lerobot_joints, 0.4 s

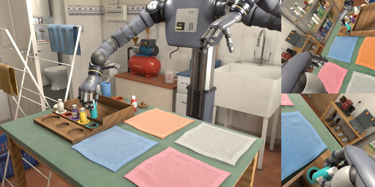R joints 44 37 -58 87 41 -54 24, 608 -171 119, -1 0 -100, 93 36 0, 24, tips 15 27 124, 22 66 125, 4 67 125, -13 61 122, -28 63 109. L joints 4 78 15 136 91 -76 5, 380 281 382, 0 0 -100, -77 64 0, 96, tips 15 12 123, 21 -106 124, 4 -106 125, -13 -107 122, -28 -104 102. Torso joints 872. Base. Camera 1237 634 507, -73 -61 -32, -64 77 -1
{"right_j1.pos": 44.1, "right_j2.pos": 37.0, "right_j3.pos": -57.8, "right_j4.pos": 86.9, "right_j5.pos": 41.4, "right_j6.pos": -54.1, "right_j7.pos": 23.6, "right_grip.pos": 25, "right_thumb_x.pos": 15.3, "right_thumb_y.pos": 27.5, "right_thumb_z.pos": 123.9, "right_index_x.pos": 21.8, "right_index_y.pos": 66.4, "right_index_z.pos": 125.4, "right_middle_x.pos": 4.1, "right_middle_y.pos": 67.3, "right_middle_z.pos": 125.3, "right_ring_x.pos": -12.6, "right_ring_y.pos": 61.0, "right_ring_z.pos": 121.6, "right_little_x.pos": -27.7, "right_little_y.pos": 62.7, "right_little_z.pos": 109.5, "left_j1.pos": 4.1, "left_j2.pos": 77.5, "left_j3.pos": 15.2, "left_j4.pos": 135.7, "left_j5.pos": 91.5, "left_j6.pos": -75.5, "left_j7.pos": 5.1, "left_grip.pos": 100, "left_thumb_x.pos": 15.0, "left_thumb_y.pos": 12.0, "left_thumb_z.pos": 123.1, "left_index_x.pos": 21.1, "left_index_y.pos": -105.7, "left_index_z.pos": 124.2, "left_middle_x.pos": 4.0, "left_middle_y.pos": -106.2, "left_middle_z.pos": 125.3, "left_ring_x.pos": -12.6, "left_ring_y.pos": -106.9, "left_ring_z.pos": 121.5, "left_little_x.pos": -28.1, "left_little_y.pos": -104.4, "left_little_z.pos": 102.2, "t1.pos": 872.0, "forward.pos": 0.0, "left.pos": 0.0, "turn_left.pos": 0.0}

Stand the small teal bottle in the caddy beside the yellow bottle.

{"right_j1.pos": 44.2, "right_j2.pos": 33.7, "right_j3.pos": -58.4, "right_j4.pos": 80.4, "right_j5.pos": 41.2, "right_j6.pos": -50.5, "right_j7.pos": 21.0, "right_grip.pos": 10, "right_thumb_x.pos": 16.9, "right_thumb_y.pos": 42.7, "right_thumb_z.pos": 119.7, "right_index_x.pos": 21.0, "right_index_y.pos": 55.8, "right_index_z.pos": 122.5, "right_middle_x.pos": 4.4, "right_middle_y.pos": 61.6, "right_middle_z.pos": 123.4, "right_ring_x.pos": -12.6, "right_ring_y.pos": 61.6, "right_ring_z.pos": 121.7, "right_little_x.pos": -27.6, "right_little_y.pos": 62.7, "right_little_z.pos": 109.5, "left_j1.pos": 4.0, "left_j2.pos": 77.5, "left_j3.pos": 15.2, "left_j4.pos": 135.7, "left_j5.pos": 91.5, "left_j6.pos": -75.6, "left_j7.pos": 5.1, "left_grip.pos": 100, "left_thumb_x.pos": 15.0, "left_thumb_y.pos": 12.0, "left_thumb_z.pos": 123.1, "left_index_x.pos": 21.1, "left_index_y.pos": -105.7, "left_index_z.pos": 124.2, "left_middle_x.pos": 3.9, "left_middle_y.pos": -106.2, "left_middle_z.pos": 125.3, "left_ring_x.pos": -12.6, "left_ring_y.pos": -106.9, "left_ring_z.pos": 121.5, "left_little_x.pos": -28.2, "left_little_y.pos": -104.4, "left_little_z.pos": 102.2, "t1.pos": 872.0, "forward.pos": 0.0, "left.pos": 0.0, "turn_left.pos": 0.0}
